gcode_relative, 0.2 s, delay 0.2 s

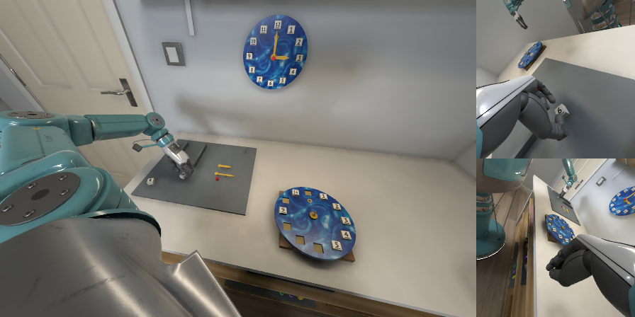R 502 -261 143, 0 0 -100, 0 100 0, 0, tips 11 43 121, 22 48 125, 3 51 126. L 298 548 26, -1 0 -100, -35 94 0, 16, tips 17 -25 107, 17 -69 108, 6 -44 74. Base. Head 47 41. Camera 153 62 504, 52 55 -66, 73 -68 0

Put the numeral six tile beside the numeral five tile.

T2 G91 G1 X-0.3 Y-0.6 Z-3.2 A0.0 B0.0 C0.0 S10.8
T2 M100 (thumb) 1.0 -2.1 0.1
T2 M100 (index) 1.3 2.6 0.2
